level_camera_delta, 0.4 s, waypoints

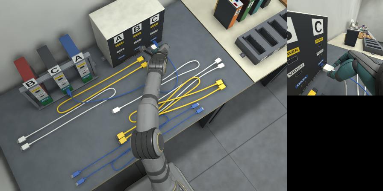R 52 1021 642, -38 78 50, 79 -1 61, 6, tips 15 27 104, 13 52 105, 6 38 53. Base. Camera 1127, 0 92 38, 100 0 0

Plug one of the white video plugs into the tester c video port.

R520505543500513500494t503529487i506472486m500500500
